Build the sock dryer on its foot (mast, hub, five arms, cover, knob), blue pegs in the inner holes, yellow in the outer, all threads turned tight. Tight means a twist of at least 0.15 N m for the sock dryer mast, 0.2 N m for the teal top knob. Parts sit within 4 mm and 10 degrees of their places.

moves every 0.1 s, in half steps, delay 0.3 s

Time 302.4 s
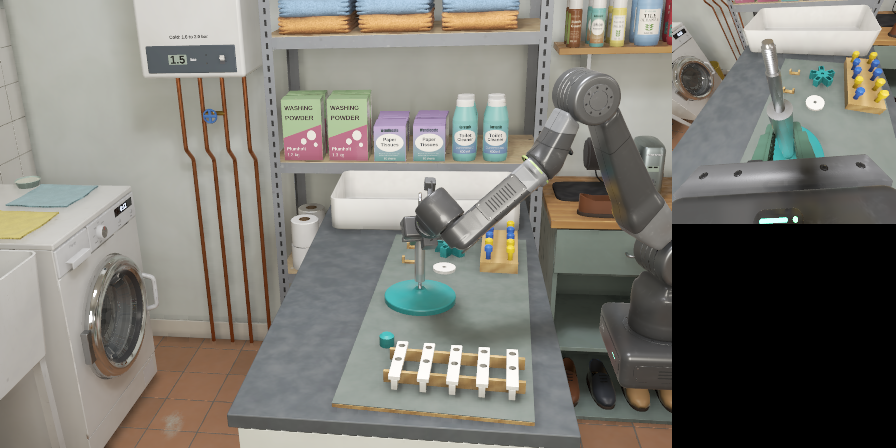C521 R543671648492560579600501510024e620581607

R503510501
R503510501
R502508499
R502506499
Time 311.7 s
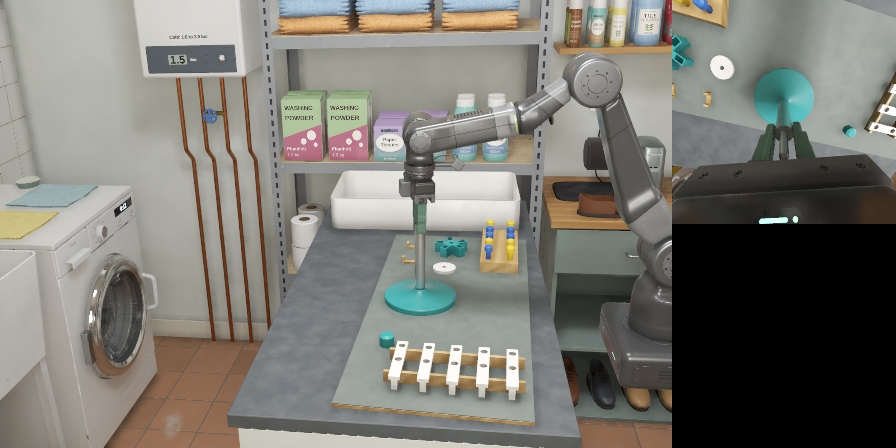C521 R543664646500600500512500401033e628576623

R504500502500430500500
R504500502500404500500
R503498501501390502500
R502498499501384502500
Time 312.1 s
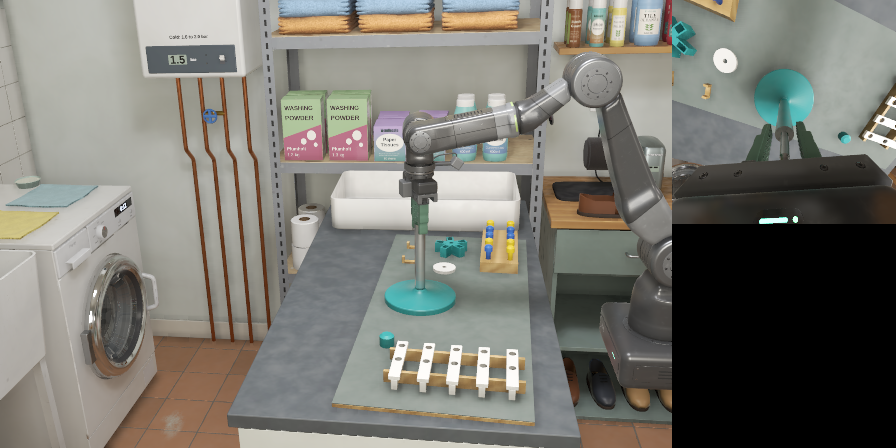C521 R543664646500600500530500405034e628576623

R502498499500382500500
R502500499500382500500
R502500499500382500500
R503498501500384500500
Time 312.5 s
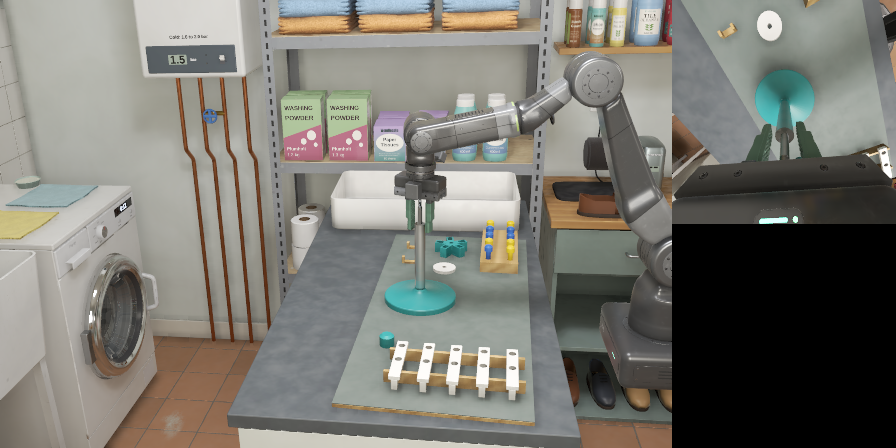C521 R543664647500600500590500456034e628576623

R503498501500384500500
R502498499500382500500
R502498499502382499500
R502498499502382499500
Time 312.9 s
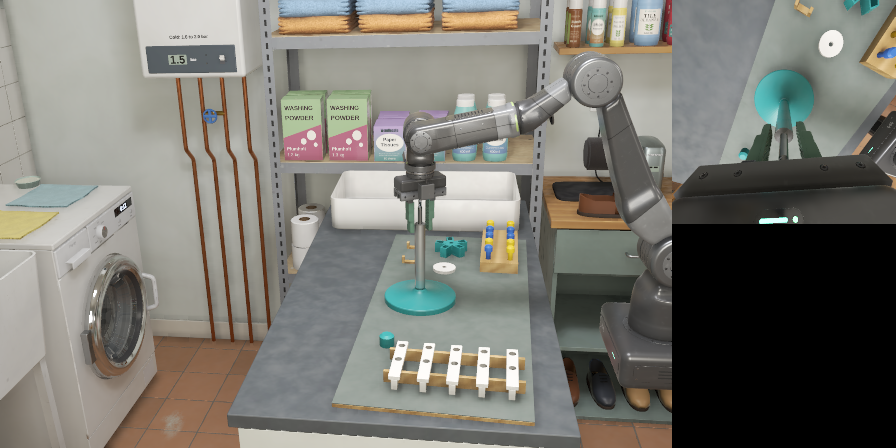C521 R543664647500600500592500540034e628576623

R503500501500382500500
R503500501500384500500
R503498501500384500500
R502498499500382500500
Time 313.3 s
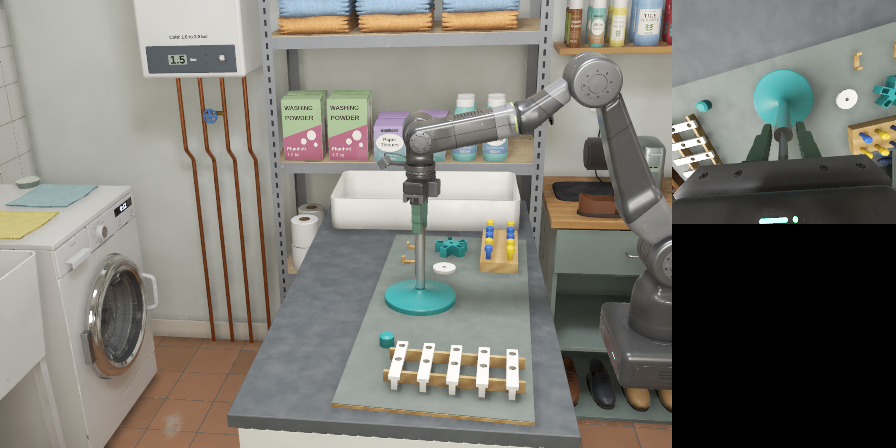C521 R543664647500600500528500596034e628576623

R502498499500382500500
R502498499500382500500
R502498499500382500500
R503500501500384500500
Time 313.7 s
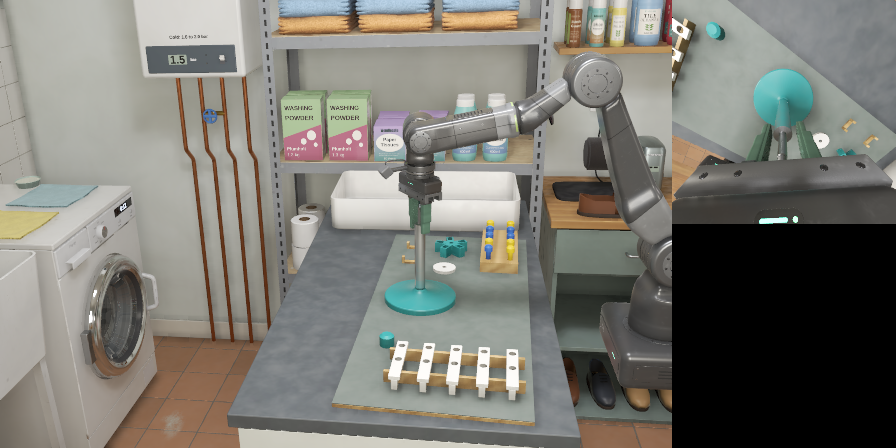C521 R543664647500600500444500583034e628576623

R503500501500384500500
R502498499501382502500
R502498499501382502500
R503498501500382500500
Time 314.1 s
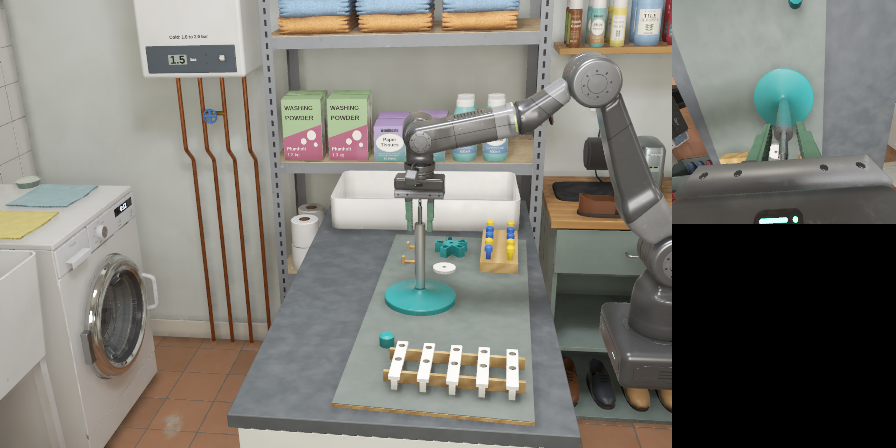C521 R543664647501600500401501511034e628576623

R503498501500386500500
R502498499500396500500
R502498499500412500500
R502500499500446500500
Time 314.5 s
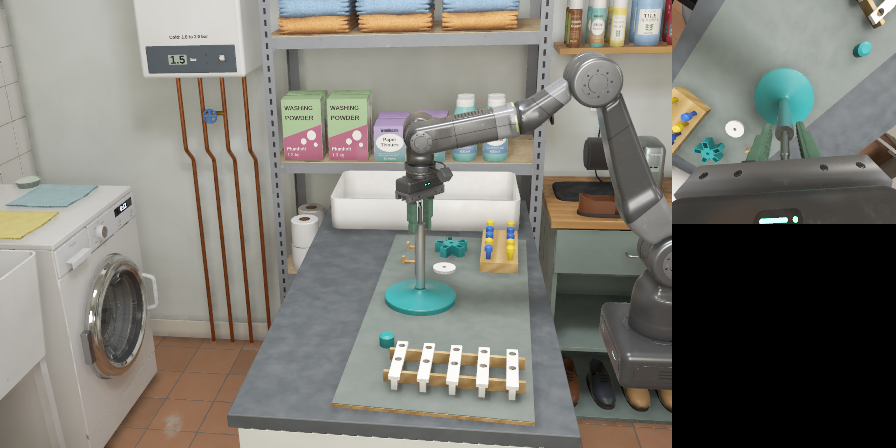C521 R543664647500600500428500431034e628576623

hold
hold
hold
R503498501500500500466
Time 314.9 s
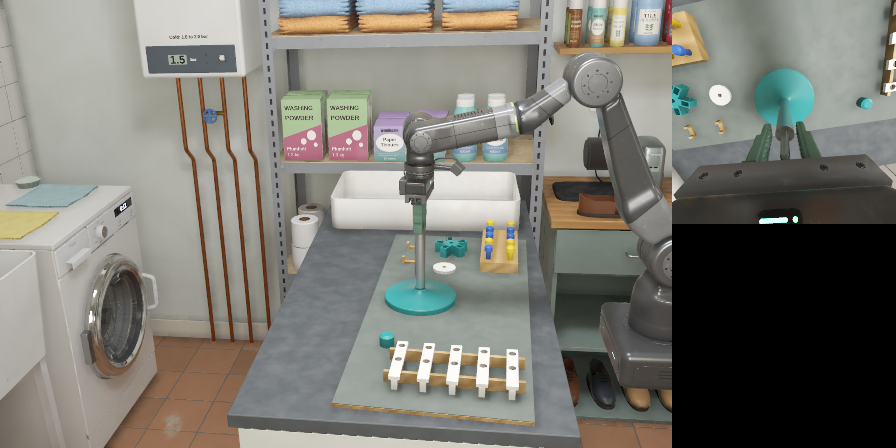C521 R543664647500600500472500404034e628576623

hold
hold
hold
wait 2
R503498501500520500500
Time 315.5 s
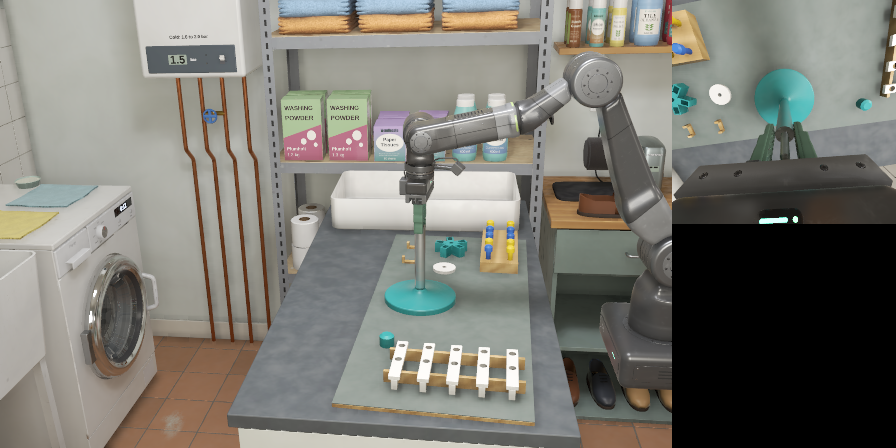C521 R543664647500600500472500404027e628576623

R503498501500554500500
R503498501500586500500
R503498501500606500500
R503498501500614500500
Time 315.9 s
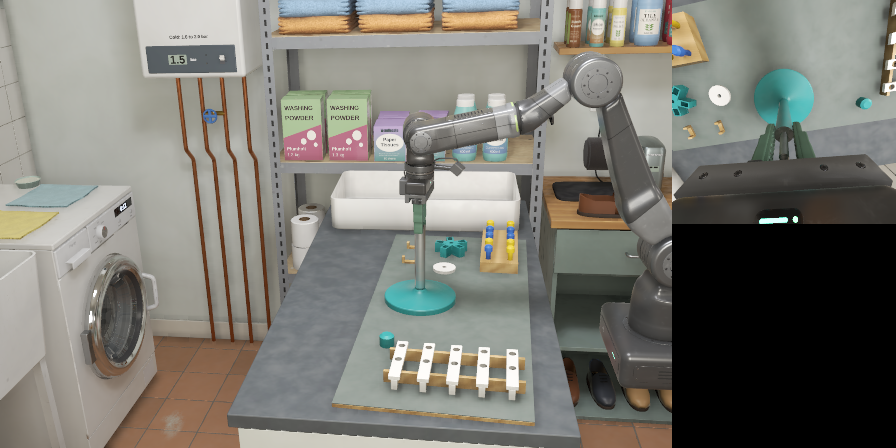C521 R543664646500600500467500406024e628576623

R503498501500616500500
R503498501500618500500
R503498501500618500500
R503498501500618500500
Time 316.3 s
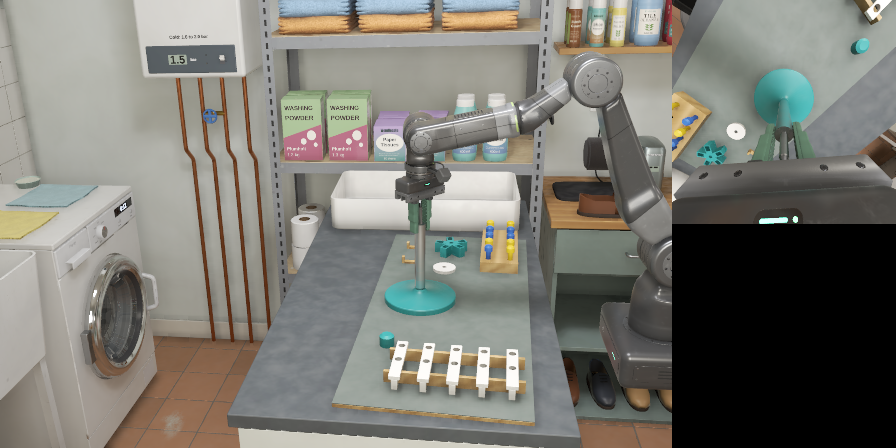C521 R543664646500600500412500452024e628576623

R503498501500616500500
R503498501500616500500
R503498501500618500500
R503498501500618500500
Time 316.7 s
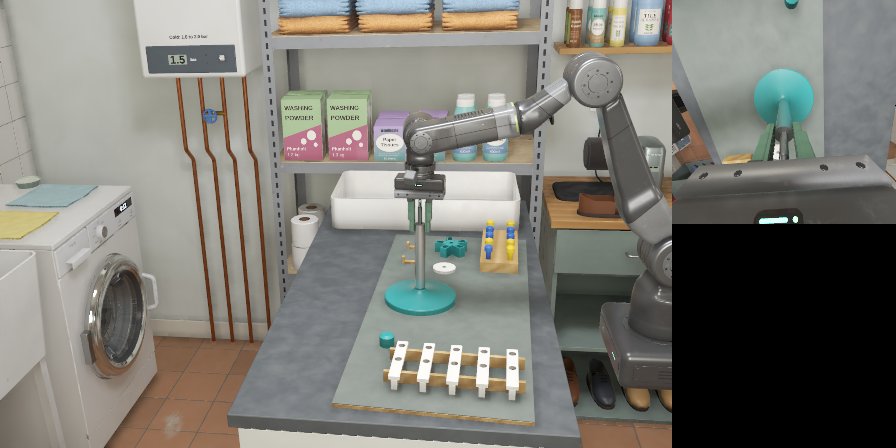C521 R543664646500600500407500536024e628576623

R503498501500618500500
R501498502500618500500
R501498502500618500500
R501498502500618500500
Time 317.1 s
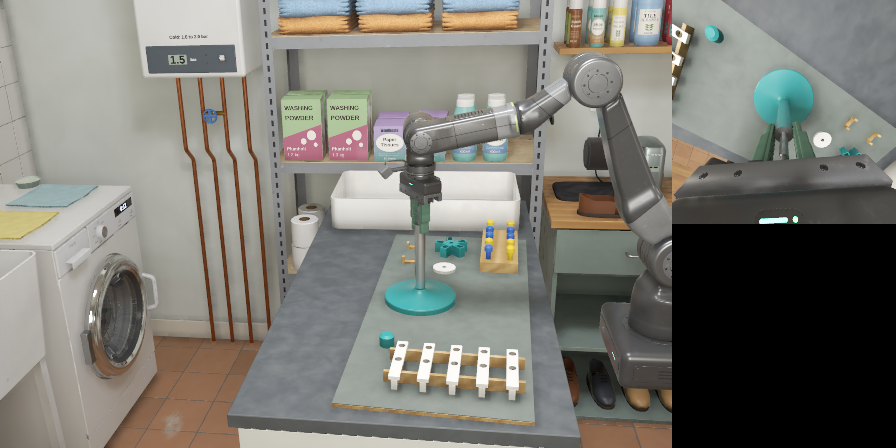C521 R543664646500600500467500594024e628576623

R501498502500616500500
R501498502501616502500
R501498502501618502500
R501498502500618500500
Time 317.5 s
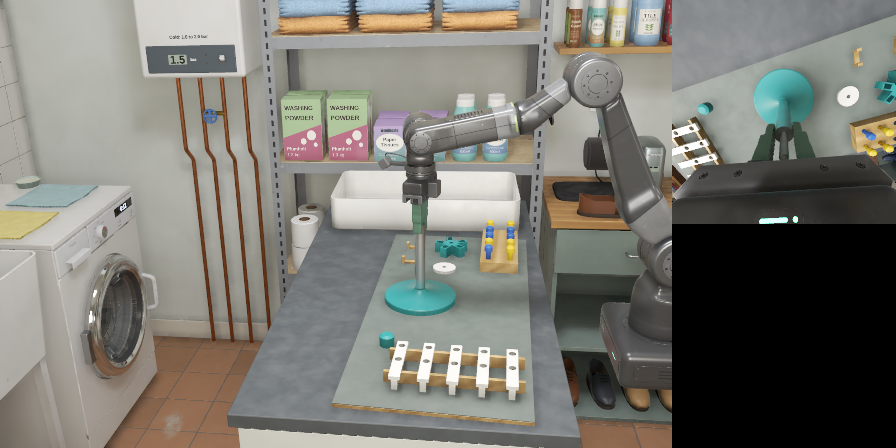C521 R543664646500600500551500586024e628576623

R501498502501618502500
R501498502501618502500
R501500502500618500500
R501500502500618500500
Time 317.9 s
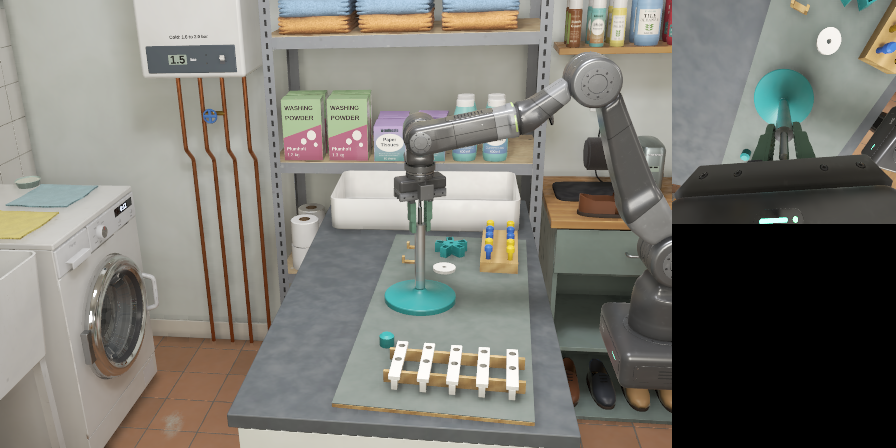C521 R543664646500600500599500516024e628576623

R501500502500616500500
R503500501500610500500
R503500501500600500500
R503500501500572500500
